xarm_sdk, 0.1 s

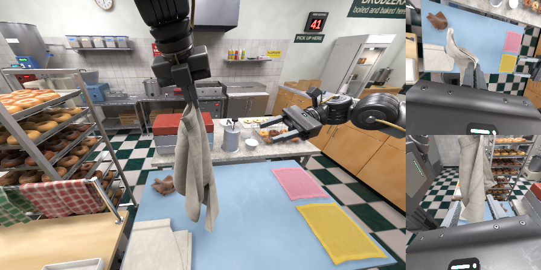R 459 -297 1447, 6 95 -30, 98 0 20, 59. L 484 -62 1546, 29 -25 -92, -20 -96 19, 3. Base. Head -12 32. Camera 139 -18 1661, 83 -17 -52, -20 -98 0
right.set_servo_cartesian([458.7, -296.5, 1447.1, 146.3, -69.1, 122.1])
right.set_gripper_position(460)
left.set_servo_cartesian([484.4, -62.3, 1545.6, 168.3, -19.2, -7.8])
left.set_gripper_position(25)
base.move(0.0, 0.0, 0.0)
head.move(-11.5, 31.6)

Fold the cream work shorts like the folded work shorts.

right.set_servo_cartesian([458.7, -297.9, 1458.8, 145.3, -68.8, 123.1])
left.set_servo_cartesian([483.4, -63.4, 1546.4, 165.3, -17.8, 0.6])
left.set_gripper_position(0)
head.move(-11.4, 31.6)
